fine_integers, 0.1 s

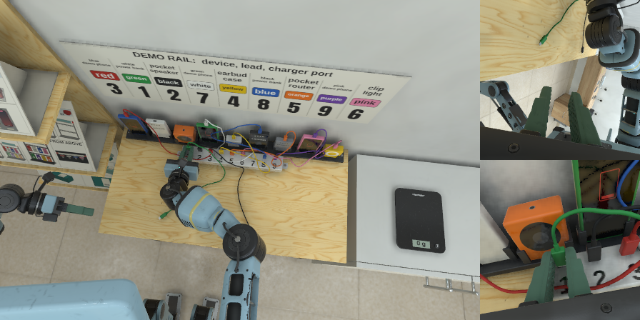R 691 -14 55, 91 0 -42, 0 -100 1, 15. L 416 227 175, -1 -86 -51, 0 -51 86, 22. Base. Camera 343 -249 1123, 30 4 -95, 12 -99 0
69058,-1387,5539,26394,103,16897,1478,41650,22701,17545,21012,-72,-69,2227,0,0,0

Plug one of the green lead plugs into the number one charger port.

68957,-1305,4562,26593,157,16636,0,41759,22720,17547,21011,-69,-74,2227,0,0,1
